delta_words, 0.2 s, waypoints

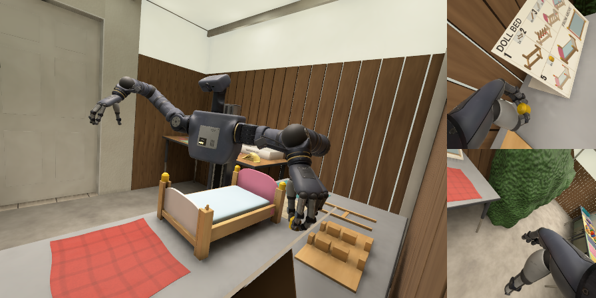R -534 98 958, 0 100 0, -44 0 -90, 96, tips 15 -12 123, 21 106 124, 4 106 125, -13 107 122, -28 104 102. L 202 226 450, 0 100 0, -13 0 99, 17, tips 15 -29 124, 24 -60 125, 6 -62 125, -10 -42 56, -22 -42 51. Base. Camera 390, 2 16 99, 99 -13 0

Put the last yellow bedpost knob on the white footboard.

R right 1 L left 60 up 40 away 40 cw 8 close 15t501487496i499507498m500507497r500500500l501500500 B500500500
